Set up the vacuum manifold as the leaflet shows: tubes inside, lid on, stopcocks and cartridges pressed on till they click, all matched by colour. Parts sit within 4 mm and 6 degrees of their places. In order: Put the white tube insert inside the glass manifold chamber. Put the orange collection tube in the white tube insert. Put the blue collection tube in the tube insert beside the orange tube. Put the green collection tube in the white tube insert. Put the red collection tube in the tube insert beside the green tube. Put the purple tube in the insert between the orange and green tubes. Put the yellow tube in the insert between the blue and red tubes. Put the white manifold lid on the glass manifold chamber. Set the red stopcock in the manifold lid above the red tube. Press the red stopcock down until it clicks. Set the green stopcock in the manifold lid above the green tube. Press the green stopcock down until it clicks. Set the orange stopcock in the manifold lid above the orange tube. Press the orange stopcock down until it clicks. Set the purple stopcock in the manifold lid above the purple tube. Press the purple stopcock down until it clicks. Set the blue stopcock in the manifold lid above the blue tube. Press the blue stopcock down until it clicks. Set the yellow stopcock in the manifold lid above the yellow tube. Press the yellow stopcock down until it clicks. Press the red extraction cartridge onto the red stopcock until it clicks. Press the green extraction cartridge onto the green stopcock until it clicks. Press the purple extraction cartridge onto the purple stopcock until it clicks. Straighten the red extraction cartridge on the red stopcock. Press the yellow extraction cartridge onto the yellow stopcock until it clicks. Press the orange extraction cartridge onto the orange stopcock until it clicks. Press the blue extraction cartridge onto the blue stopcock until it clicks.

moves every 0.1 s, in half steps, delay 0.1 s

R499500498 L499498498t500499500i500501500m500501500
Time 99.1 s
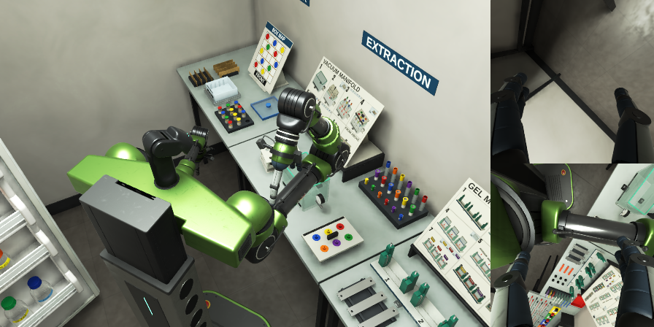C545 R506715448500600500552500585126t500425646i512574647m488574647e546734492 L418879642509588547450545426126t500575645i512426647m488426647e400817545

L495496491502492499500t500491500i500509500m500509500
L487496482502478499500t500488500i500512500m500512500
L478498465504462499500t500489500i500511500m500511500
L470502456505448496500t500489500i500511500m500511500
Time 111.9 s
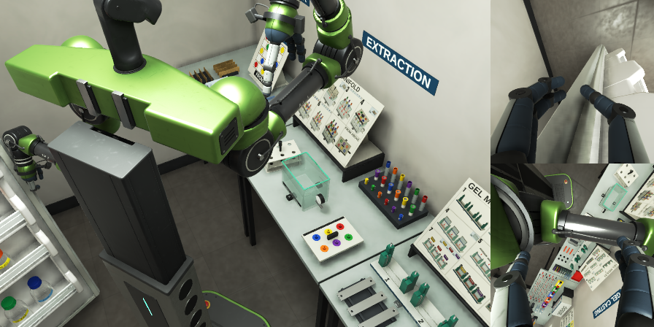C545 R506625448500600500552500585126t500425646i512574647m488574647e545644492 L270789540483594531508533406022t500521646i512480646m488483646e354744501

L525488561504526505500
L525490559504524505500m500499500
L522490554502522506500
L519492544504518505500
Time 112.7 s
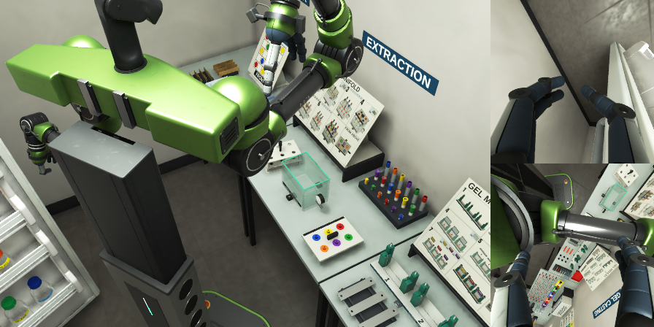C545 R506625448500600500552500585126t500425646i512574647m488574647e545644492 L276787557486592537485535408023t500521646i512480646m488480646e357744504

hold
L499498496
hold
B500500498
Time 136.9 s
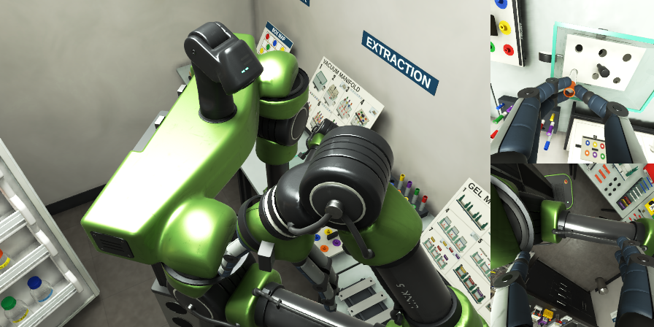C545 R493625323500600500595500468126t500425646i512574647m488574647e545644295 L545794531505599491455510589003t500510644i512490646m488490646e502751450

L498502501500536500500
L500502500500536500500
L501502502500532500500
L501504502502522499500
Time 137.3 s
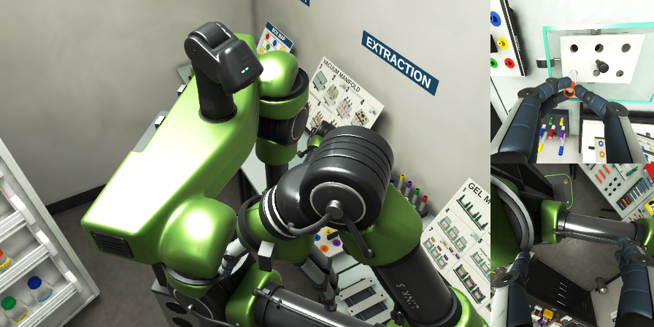C545 R493625323500600500595500468126t500425646i512574647m488574647e545644295 L545795531503599490475510596003t500510644i512490646m488490646e501751448

L498508501502514499500
hold
L497504499
hold
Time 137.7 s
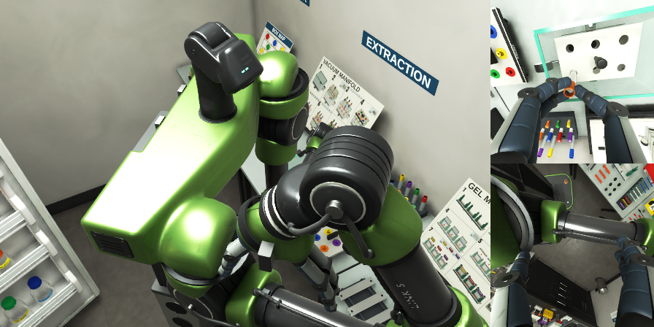C545 R493625323500600500595500468126t500425646i512574647m488574647e545644295 L545796531502600491483509598003t500510644i512490646m488490646e501751447

hold
hold
L499506503490500497500
L497512503480500497500
L498522505468500495500
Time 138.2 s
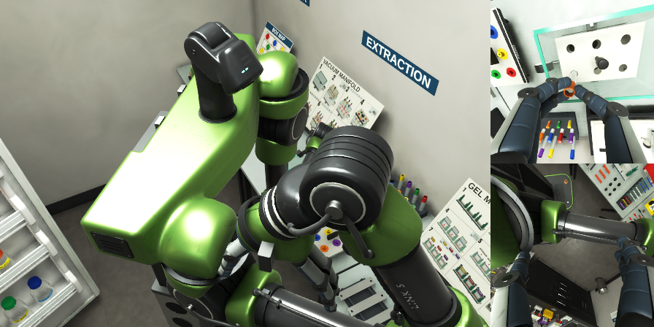C545 R493625323500600500595500468126t500425646i512574647m488574647e545644295 L545797531503599486483515598003t500510644i512490646m488490646e502751449

L498526507463500493500
L498530507461500493500
L498528505464498495500
L496520501474488495500t500483492i500518491
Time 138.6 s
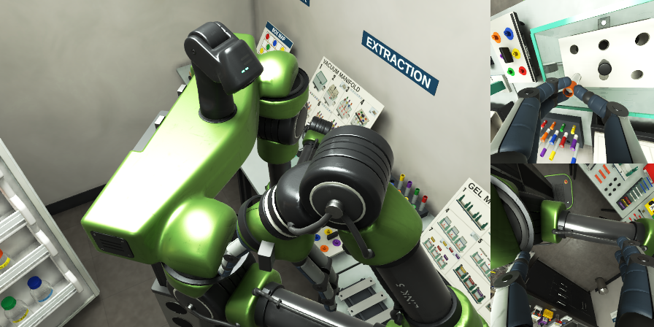C545 R493625323500600500595500468126t500425646i512574647m488574647e545644294 L545802532506593464484537592002t500509643i512490646m488489646e507750459

L495512498488474496500
L494506496495462498500
L493506494497458499500t500485493m500520489
L494508496500466500500
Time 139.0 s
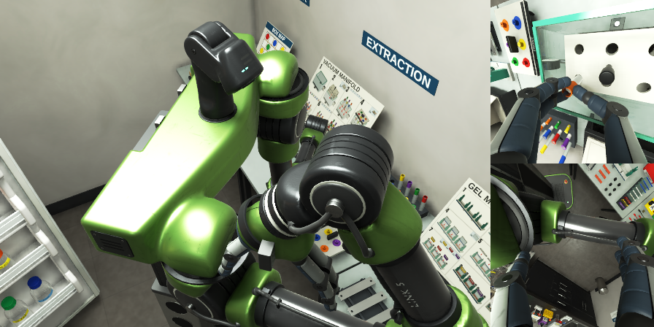C545 R493625323500600500595500468126t500425646i512574647m488574647e545644295 L545804532516590460467543584002t500509643i512490646m488489646e507750460

L497510497500476500500
L500514500500494500500
L502516499500508500500
L500512500i500512494m500521489
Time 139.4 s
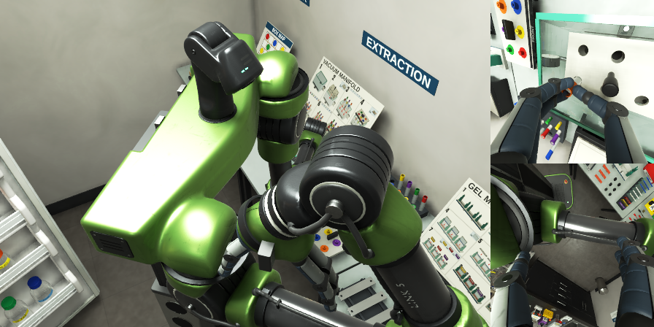C545 R493625323500600500595500468126t500425646i512574647m488574647e545644295 L545806532518591462461542582000t500508643i512494644m488488646e507750460

hold
L499500498499502498500
hold
Lt500486494m500522488
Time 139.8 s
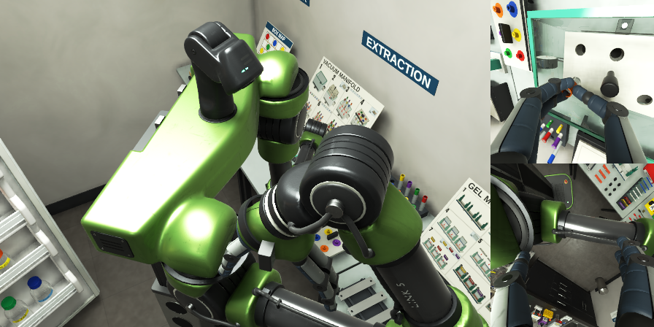C545 R493625323500600500595500468126t500425646i512574647m488574647e545644295 L545807532518591462463542583000t500508643i512494644m488488646e507750459

L498500501t500489496i500509496m500517492
Lt500496499i500503499m500506498
Lt500501500i500499500m500499500
Lt500502500i500498500m500498500
Lt500503499i500497499m500497499
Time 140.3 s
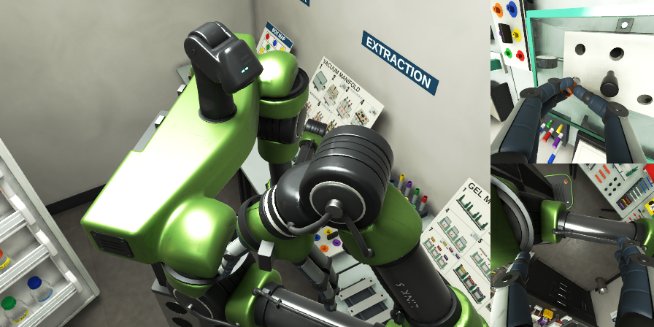C545 R493625323500600500595500468126t500425646i512574647m488574647e545644295 L545807532518591462464542583003t500510643i512493645m488486647e507750460

Lt500504500i500496500m500497499
Lt500508501i500490501m500496499
Lt500507502i500487502
Lt500505502i500487502m500498499
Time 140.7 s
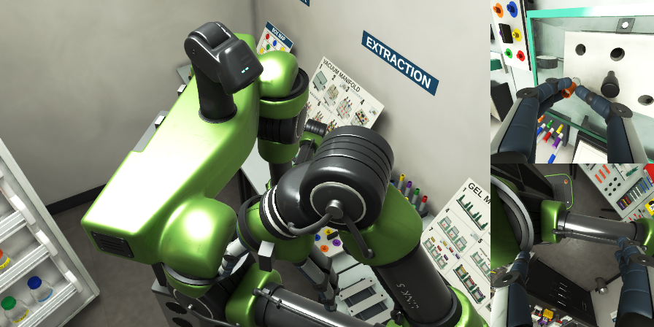C545 R493625323500600500595500468126t500425646i512574647m488574647e545644295 L545807532518591462464542583014t500516643i512488645m488481647e507750460

Lt500503502i500489503
L497494499i500497501m500500501
L497474499i500501501m500500501
L499450498i500502500
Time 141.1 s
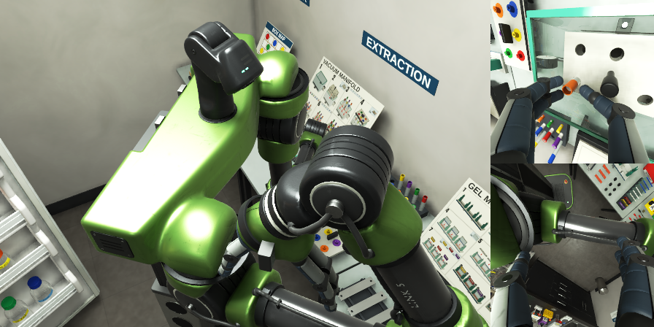C545 R493625323500600500595500468126t500425646i512574647m488574647e545644295 L545807532518591462464542583024t500520646i512478647m488480647e507750460

L505430492501502502500i500502500m500501500
L520424486503506503500
L552436478508512503500
L584454479512518504500
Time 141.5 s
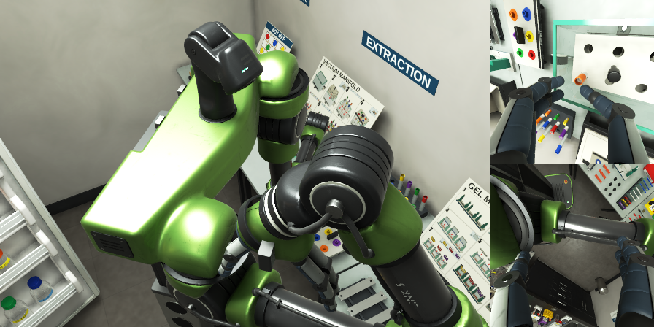C545 R493625323500600500595500468126t500425646i512574647m488574647e545644295 L547795530516591463465540584023t500520646i512480647m488481647e507750460

L608472487515520505500
L618484500515522505500
L621490514515522505500
L620494523516522503500
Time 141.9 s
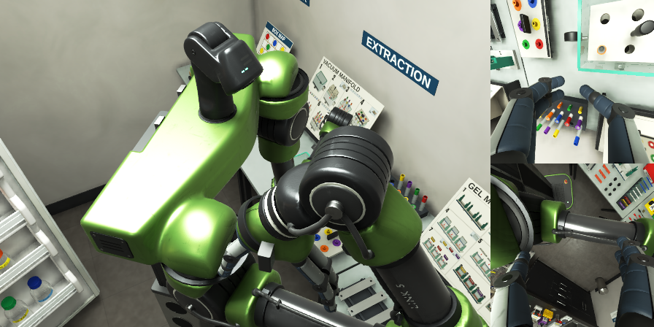C545 R493625323500600500595500468126t500425646i512574647m488574647e545644295 L567790529508595470475531592022t500520646i512480647m488481647e515749465

L618498530516520503500
L614500536518520502500
L614504540517520500500
L613508543517522500500
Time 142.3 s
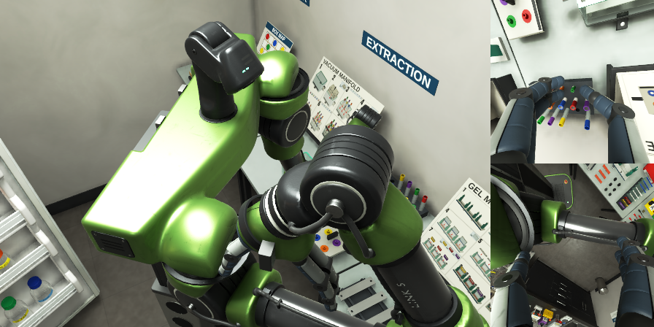C545 R493625323500600500595500468126t500425646i512574647m488574647e545644294 L588790535502598479487521597022t500520646i512480647m488481647e528744472

L609512546519522499500
L606516550519522499500
L600524550518520497500
L591532547516520498500
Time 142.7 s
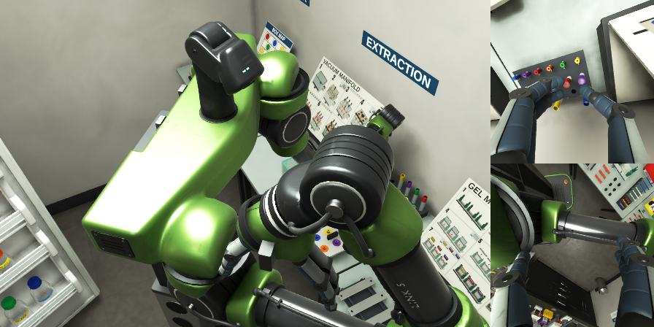C545 R493625323500600500595500468126t500425646i512574647m488574647e545644294 L609793543499599489500511599022t500520646i512480647m488481647e542736480

L567540535514516497500
L543540522512512498500
L517528511
hold
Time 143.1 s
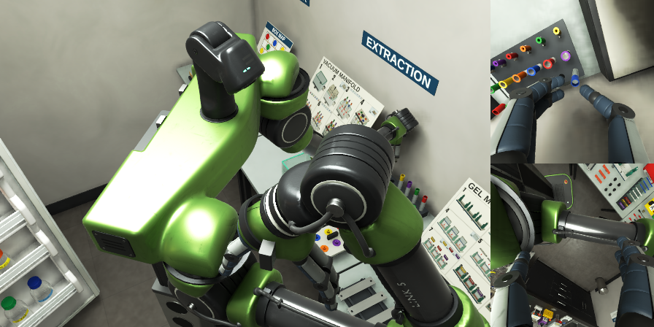C545 R493625323500600500595500468126t500425646i512574647m488574647e545644294 L621800550499600497510503599022t500520646i512480647m488481647e550730484

hold
hold
L497498499
hold
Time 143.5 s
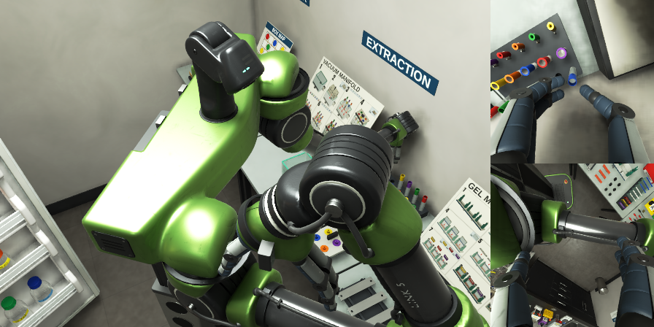C545 R493625323500600500595500468126t500425646i512574647m488574647e545644294 L621801550500600498510502599022t500520646i512480647m488481647e550730484

hold
hold
hold
hold
L496514500
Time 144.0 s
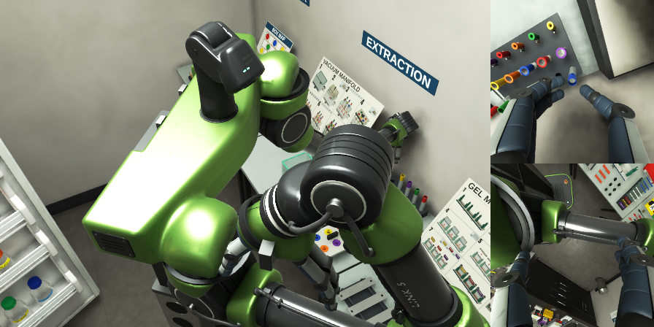C545 R493625323500600500595500468126t500425646i512574647m488574647e545644294 L621801550500600498510502599022t500520646i512480647m488481647e550730484

L496530501502502499500
L496538501
L496536501
L497522499
